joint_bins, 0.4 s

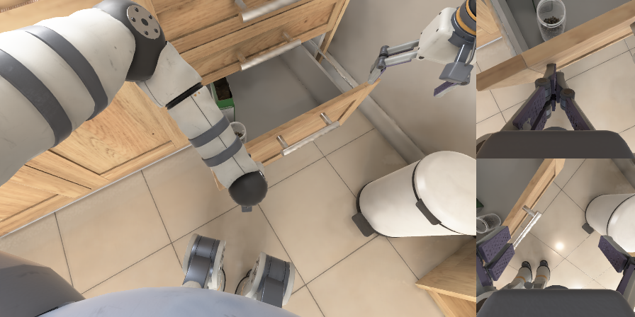R joints 157 3 1 81 -4 -37 6, 552 -236 612, 10 -1 -100, -8 -100 0, 120. L joints 108 1 44 106 38 76 -30, 355 58 406, 45 15 -88, 33 -94 1, 0. Torso joints 257. Camera 159 15 981, 35 10 -93, 27 -96 0

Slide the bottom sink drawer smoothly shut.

128 128 128 128 128 128 128 255 134 144 121 112 125 120 129 0 128
